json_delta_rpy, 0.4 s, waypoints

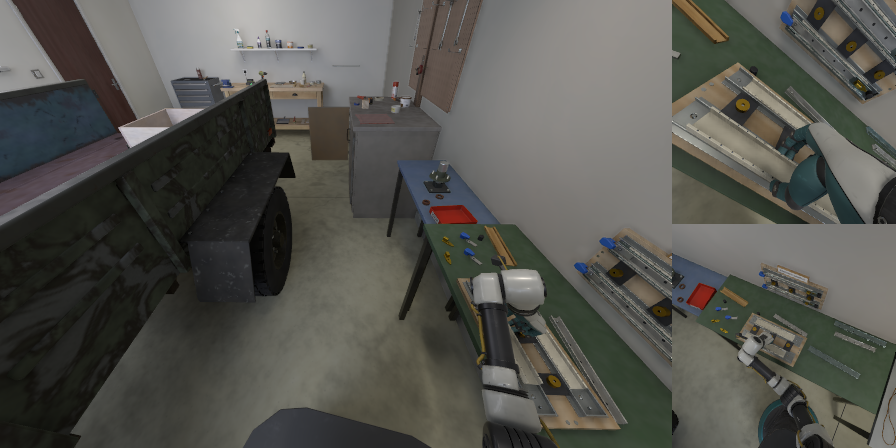R 476 -396 61, -2 17 -98, 18 -97 -17, 36, tips 14 22 124, 23 73 125, 6 73 125, -10 43 56, -22 42 51. Base. Camera 76 13 698, 75 16 -64, 20 -98 0

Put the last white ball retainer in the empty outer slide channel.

{"arm": {"position": {"x": 0.8, "y": -3.9, "z": -14.0}, "rotation": {"roll": -0.1, "pitch": -0.1, "yaw": 0.0}, "grip": 0.23, "thumb": {"thumb_x": 4.0, "thumb_y": 41.9, "thumb_z": -17.9}, "index": {"index_x": -2.0, "index_y": -22.9, "index_z": -6.9}, "middle": {"middle_x": -0.7, "middle_y": -22.9, "middle_z": -9.0}, "ring": {"ring_x": -0.1, "ring_y": 0.2, "ring_z": -0.1}, "little": {"little_x": 0.3, "little_y": 0.0, "little_z": -0.1}}, "base": {"forward": -0.2, "left": -0.5, "turn_left": 0.1}}
